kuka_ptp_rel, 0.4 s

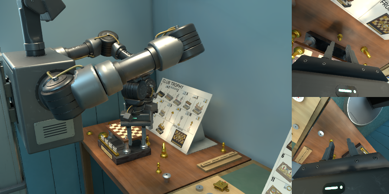R joints 110 13 -111 137 -65 1 154, 351 -120 172, 0 1 -100, -84 54 0, 40. L joints 101 14 -122 94 -60 9 6, 537 136 104, 0 0 -100, 28 -96 0, 37. Torso joints 734. Base. Camera -112 -1057 674, 46 84 -30, 87 -49 -4

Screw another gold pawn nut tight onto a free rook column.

R: PTP_REL {A1 0.06, A2 0.03, A3 0.05, A4 -0.14, A5 0.01, A6 0.18, A7 -0.13}
L: PTP_REL {A1 -0.60, A2 -0.55, A3 -0.31, A4 -0.71, A5 -0.06, A6 -0.36, A7 -0.17}
